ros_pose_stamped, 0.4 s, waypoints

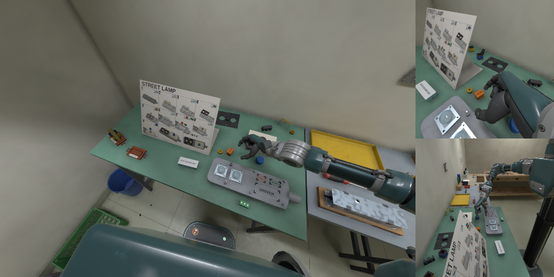R 460 -75 967, -13 53 -84, 97 26 1, 33, tips 15 14 124, 15 80 125, 7 43 74, -10 40 66, -22 39 59. Base. Camera 123 10 1511, 56 12 -82, 20 -98 0
pose: {position: {x: 0.4600, y: -0.0746, z: 0.9669}, orientation: {x: -0.584, y: -0.760, z: -0.176, w: 0.222}}
gripper: {position: 0.0328}
thumb: {thumb_x: 0.0148, thumb_y: 0.0140, thumb_z: 0.1239}
index: {index_x: 0.0151, index_y: 0.0803, index_z: 0.1252}
middle: {middle_x: 0.0066, middle_y: 0.0433, middle_z: 0.0737}
ring: {ring_x: -0.0097, ring_y: 0.0400, ring_z: 0.0656}
little: {little_x: -0.0216, little_y: 0.0387, little_z: 0.0591}
base: {forward: 0.0000, left: 0.0000, turn_left: 0.000}

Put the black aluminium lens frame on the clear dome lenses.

pose: {position: {x: 0.6277, y: -0.0497, z: 0.9702}, orientation: {x: -0.655, y: -0.715, z: -0.171, w: 0.175}}
gripper: {position: 0.0331}
thumb: {thumb_x: 0.0146, thumb_y: 0.0138, thumb_z: 0.1239}
index: {index_x: 0.0151, index_y: 0.0805, index_z: 0.1252}
middle: {middle_x: 0.0066, middle_y: 0.0433, middle_z: 0.0738}
ring: {ring_x: -0.0097, ring_y: 0.0399, ring_z: 0.0653}
little: {little_x: -0.0214, little_y: 0.0387, little_z: 0.0591}
base: {forward: 0.0000, left: 0.0002, turn_left: 0.000}
